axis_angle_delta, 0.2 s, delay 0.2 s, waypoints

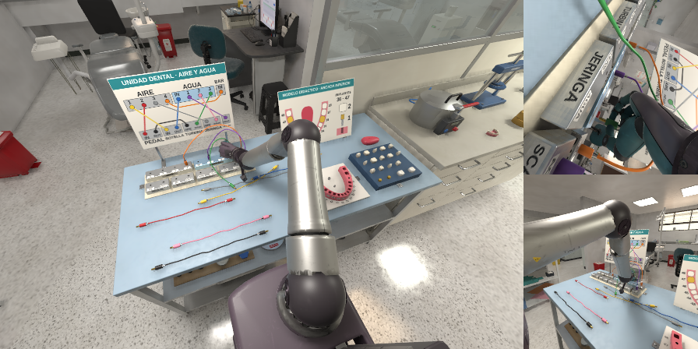R 801 17 883, 84 -36 -40, 37 93 -3, 2, tips 18 34 106, 19 57 109, 7 45 62, -10 43 56, -22 42 51. Base. Camera 16 128 1607, 60 -21 -77, -33 -94 0

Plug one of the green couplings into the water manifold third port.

position: -0.2 0.1 -1.0; rotation: 0.73 0.28 0.62 0.4; gripper: 0.0; thumb: 0.1 0.8 -0.4; index: 0.1 -0.9 -0.5; middle: 0.0 0.0 0.0; ring: 0.0 0.0 0.0; little: 0.1 -0.2 0.2
base: 0.0 0.0 0.0
